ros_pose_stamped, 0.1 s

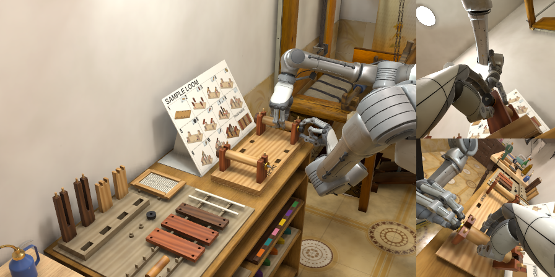R 663 -21 849, 3 -8 -100, -39 92 -9, 26, tips 15 26 134, 26 68 135, 7 68 135, -11 47 60. L 590 -58 839, 92 40 0, 0 0 -100, 34, tips 14 -26 134, 25 -76 135, 7 -76 136, -11 -44 71. Base. Camera -424 1069 1678, 71 -49 -51, -58 -81 -2
right_pose: {position: {x: 0.6626, y: -0.0208, z: 0.8492}, orientation: {x: -0.197, y: 0.979, z: -0.043, w: 0.007}}
right_gripper: {position: 0.0257}
right_thumb: {thumb_x: 0.0145, thumb_y: 0.0259, thumb_z: 0.1340}
right_index: {index_x: 0.0260, index_y: 0.0676, index_z: 0.1355}
right_middle: {middle_x: 0.0073, middle_y: 0.0681, middle_z: 0.1350}
right_ring: {ring_x: -0.0115, ring_y: 0.0466, ring_z: 0.0603}
left_pose: {position: {x: 0.5896, y: -0.0577, z: 0.8394}, orientation: {x: -0.589, y: 0.388, z: -0.388, w: 0.593}}
left_gripper: {position: 0.0340}
left_thumb: {thumb_x: 0.0145, thumb_y: -0.0256, thumb_z: 0.1341}
left_index: {index_x: 0.0253, index_y: -0.0759, index_z: 0.1349}
left_middle: {middle_x: 0.0070, middle_y: -0.0757, middle_z: 0.1357}
left_ring: {ring_x: -0.0106, ring_y: -0.0437, ring_z: 0.0713}
base: {forward: 0.0000, left: 0.0000, turn_left: 0.000}

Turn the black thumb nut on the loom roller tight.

right_pose: {position: {x: 0.6626, y: -0.0211, z: 0.8486}, orientation: {x: -0.198, y: 0.979, z: -0.043, w: 0.007}}
right_gripper: {position: 0.0110}
right_thumb: {thumb_x: 0.0095, thumb_y: 0.0471, thumb_z: 0.1280}
right_index: {index_x: 0.0246, index_y: 0.0567, index_z: 0.1313}
right_middle: {middle_x: 0.0059, middle_y: 0.0591, middle_z: 0.1311}
right_ring: {ring_x: -0.0115, ring_y: 0.0467, ring_z: 0.0603}
left_pose: {position: {x: 0.5897, y: -0.0578, z: 0.8400}, orientation: {x: -0.593, y: 0.392, z: -0.385, w: 0.589}}
left_gripper: {position: 0.0249}
left_thumb: {thumb_x: 0.0154, thumb_y: -0.0305, thumb_z: 0.1341}
left_index: {index_x: 0.0253, index_y: -0.0723, index_z: 0.1350}
left_middle: {middle_x: 0.0070, middle_y: -0.0698, middle_z: 0.1347}
left_ring: {ring_x: -0.0106, ring_y: -0.0437, ring_z: 0.0714}
base: {forward: 0.0001, left: 0.0000, turn_left: 0.000}
